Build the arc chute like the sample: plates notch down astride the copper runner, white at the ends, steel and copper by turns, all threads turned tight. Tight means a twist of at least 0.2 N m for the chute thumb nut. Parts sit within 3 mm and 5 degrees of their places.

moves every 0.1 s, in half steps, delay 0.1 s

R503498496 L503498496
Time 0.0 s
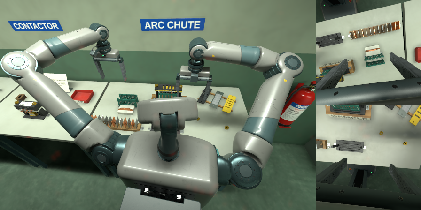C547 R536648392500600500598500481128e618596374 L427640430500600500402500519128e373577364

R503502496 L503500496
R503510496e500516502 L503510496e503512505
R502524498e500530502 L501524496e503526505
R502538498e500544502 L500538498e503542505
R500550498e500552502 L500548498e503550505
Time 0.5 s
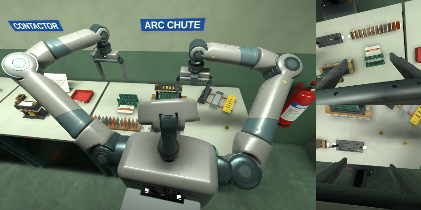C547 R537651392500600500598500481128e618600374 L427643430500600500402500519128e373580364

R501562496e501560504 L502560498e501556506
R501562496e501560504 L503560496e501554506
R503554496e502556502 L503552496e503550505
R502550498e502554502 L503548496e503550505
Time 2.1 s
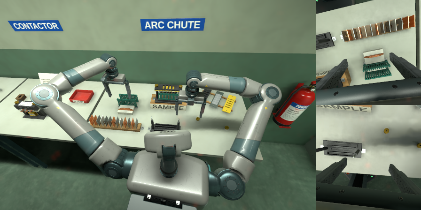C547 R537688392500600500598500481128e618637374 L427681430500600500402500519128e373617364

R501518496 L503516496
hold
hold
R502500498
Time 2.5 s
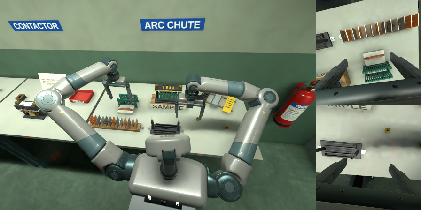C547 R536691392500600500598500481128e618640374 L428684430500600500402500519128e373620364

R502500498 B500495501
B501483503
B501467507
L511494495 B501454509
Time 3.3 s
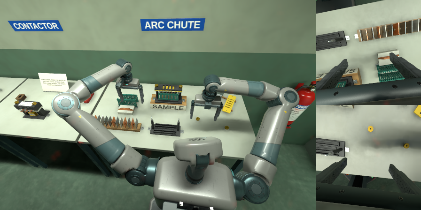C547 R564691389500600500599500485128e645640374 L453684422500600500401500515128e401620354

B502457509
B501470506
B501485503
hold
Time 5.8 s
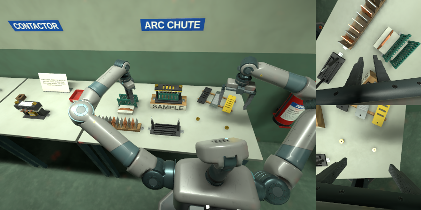C547 R604675400499600500594501465128e675630355 L440691434501600499451501587030e406635357

R625482546500528498500e533496456 L436534541502590500500
R627482546500530498500e528498462 L445540535502580502500
R627482546502528498500e519490464 L455550530502564502500
R623484544502528498500e516494472 L466566523502540502500
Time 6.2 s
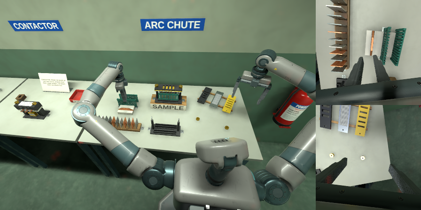C547 R626671409499600499586500449128e680630347 L429698442500600500501500600030e405642361

R617484543502526498500e507488479 L475584517
R602486537502524498500e500488488 L485584508
R583486530500518498500e495490495 L494574501
R560490521500514498500e495496503 L498552500
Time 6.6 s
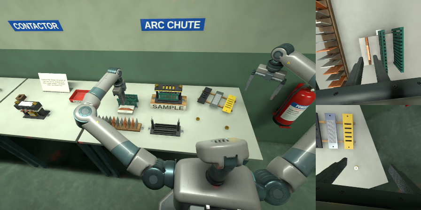C547 R646669417499600500577501436128e682628344 L424712445500600500513500599030e403648362

R540492514e495500507 L501534496
R523496507502504498500 L502516498
R510498501502502498500
hold
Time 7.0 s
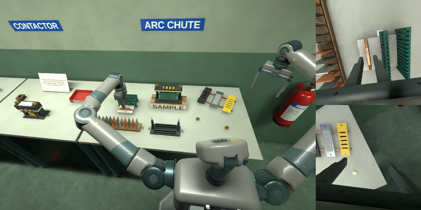C547 R653668420499600500574500432128e682628344 L424718445500600500513500599030e403650362

L501498496
hold
hold
hold
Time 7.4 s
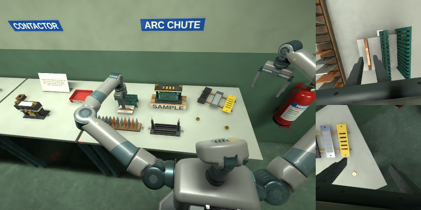C547 R653668420500600500573500432128e682628344 L424718445500600500513500599030e402650362

L503496496
R501498496 L503494496
hold
hold
hold
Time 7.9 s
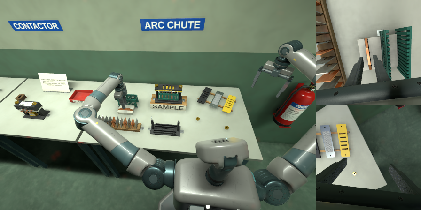C547 R653668419500600500573500432128e682628343 L424718445500600500513500599030e402650362

R502498498 L500508498
L500518498
L500530498
L500534498
L500530498
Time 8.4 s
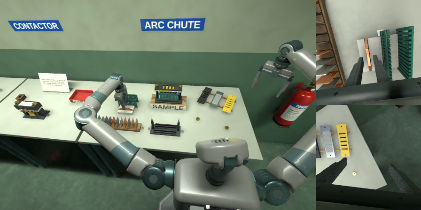C547 R653668420500600500573500432128e682628344 L424722445500600500513500599030e402651362

L500520498
R501498496 L501510496
hold
hold
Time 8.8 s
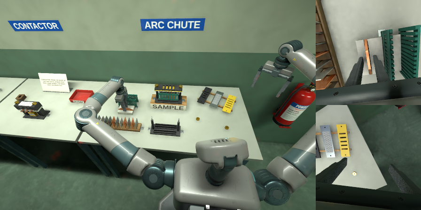C547 R653668420500600500573500432128e682628343 L424726445500600500513500599030e402652362

L502498498500500498470
hold
hold
hold
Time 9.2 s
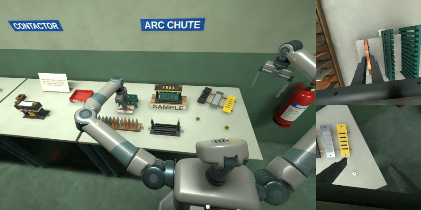C547 R653668419500600500573500432128e682628343 L424726445500600500513500599007e401652362

L500496498
L500486498
L500476498
L500460498
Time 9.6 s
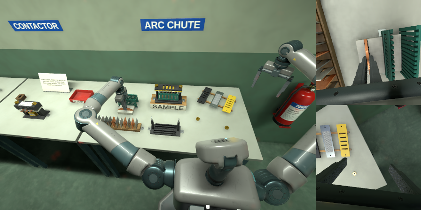C547 R653668420500600500573500432128e682628343 L424725445501600500513500599007e402652362

L505448495
L518424488
L536408477
L564410459
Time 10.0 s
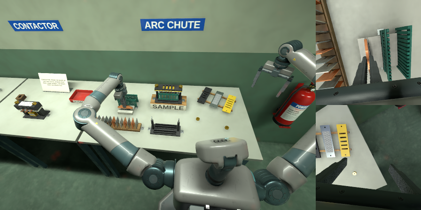C547 R653668420500600500573500432128e682628343 L427713444501600500513500599007e403647361

L589426442
L605444432e508470489
L611452429e511470493
L611456429e514468498
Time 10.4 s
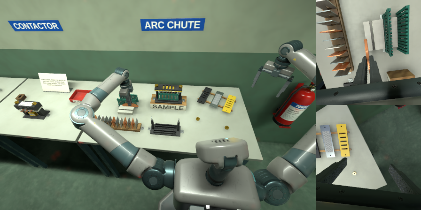C547 R653668419500600500573500432128e682628343 L444702433500600501513499599007e403641358

L613456427e522460501
L613456427e526456502
L614456425e534452505
L613456427e539448508
